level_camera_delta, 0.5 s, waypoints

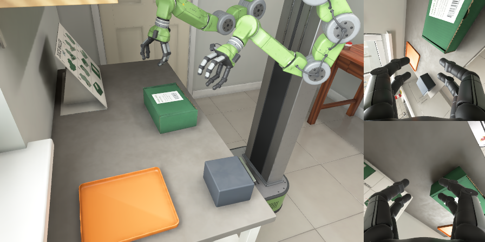R -112 476 1112, -24 96 -10, 90 18 -40, 61, tips 18 -39 147, 18 38 147, -18 38 147, -18 -39 146. L 112 442 865, -59 62 -52, 46 79 41, 60, tips 18 38 146, 18 -38 146, -18 -38 147, -18 38 146. Base. Camera 1506, 2 59 81, 100 -3 0

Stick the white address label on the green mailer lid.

done
